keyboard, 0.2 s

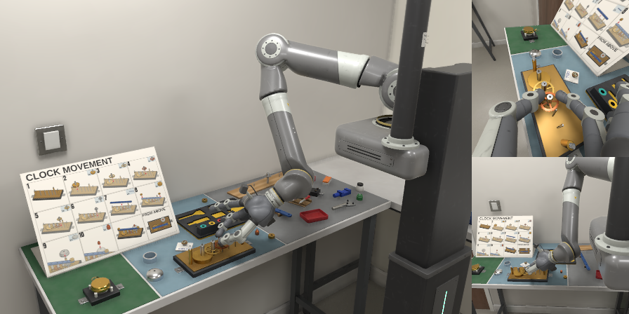R -38 663 1162, -80 58 -14, -21 -5 98, 19, tips 0 -22 176, 30 119 162, 0 20 179, -30 121 160. Camera 1599, 0 34 94, 100 0 0

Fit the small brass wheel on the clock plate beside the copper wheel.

> r24 w11 e1 index 0 2 -1
